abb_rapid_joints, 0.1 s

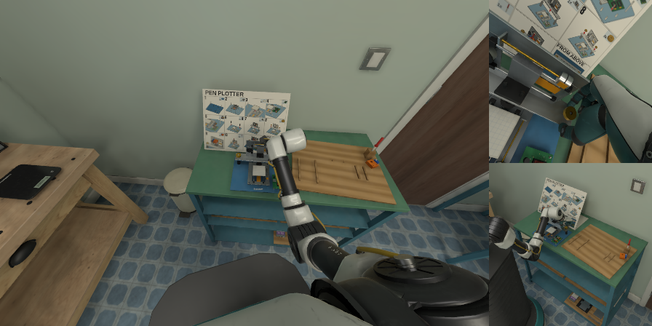R joints 24 9 94 -6 -82 22, 549 -325 75, -2 0 -100, 92 -40 -1, 17, tips 15 23 124, 15 66 125, 7 43 74, -10 40 66, -22 40 59. Torso joints 358. Base. Head -15 48. Camera 85 -24 655, 62 -17 -76, -26 -97 1
MoveAbsJ [23.6,8.7,93.6,-5.9,-82.0,21.8], vmax, fine, tool0;
g_MoveTo 16.8;
Set_thumb [14.8,22.9,123.9];
Set_index [14.9,66.1,124.7];
Set_middle [6.6,43.4,73.9];
Set_ring [-9.8,40.2,65.8];
Set_little [-21.7,39.5,59.3];
Set_torso [357.8];
Set_base [0.0,0.0,0.0];
Set_head [-14.9,48.0];

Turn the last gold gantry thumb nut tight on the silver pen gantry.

MoveAbsJ [22.5,10.8,95.1,-0.6,-81.4,17.9], vmax, fine, tool0;
g_MoveTo 2.0;
Set_thumb [14.9,23.7,123.9];
Set_index [15.9,55.1,121.7];
Set_middle [6.5,42.9,73.4];
Set_ring [-9.9,40.1,65.8];
Set_little [-21.6,39.5,59.4];
Set_base [0.1,-0.2,0.0];
